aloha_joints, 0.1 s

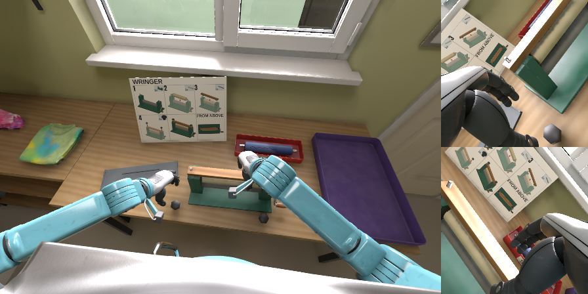R joints 20 17 -52 113 1 -81 40, 392 -40 947, 1 0 -100, 96 27 1, 63, tips 15 8 125, 21 85 126, 4 86 126. L joints 2 48 -43 120 7 -54 45, 337 207 879, 0 0 -100, -97 26 0, 62, tips 15 -8 125, 21 -85 126, 4 -86 125. Torso joints 447. Base. Head 6 54. Camera 102 8 1494, 58 6 -81, 11 -99 0
[0.036, 0.837, -0.756, 2.088, 0.131, -0.950, 0.784, 0.65, 0.015, -0.008, 0.125, 0.021, -0.085, 0.126, 0.004, -0.086, 0.125, 0.348, 0.294, -0.899, 1.980, 0.010, -1.420, 0.701, 0.65, 0.015, 0.008, 0.125, 0.021, 0.085, 0.126, 0.004, 0.086, 0.126, 0.447, 0.000, 0.000, 0.000, 0.105, 0.944]

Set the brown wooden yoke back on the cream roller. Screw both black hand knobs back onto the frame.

[0.041, 0.827, -0.785, 2.008, 0.138, -0.855, 0.739, 0.65, 0.015, -0.008, 0.125, 0.021, -0.085, 0.126, 0.004, -0.086, 0.125, 0.281, 0.486, -0.873, 2.124, 0.153, -1.322, 0.594, 0.65, 0.015, 0.007, 0.125, 0.021, 0.085, 0.126, 0.004, 0.086, 0.126, 0.447, 0.000, 0.000, 0.000, 0.105, 0.943]
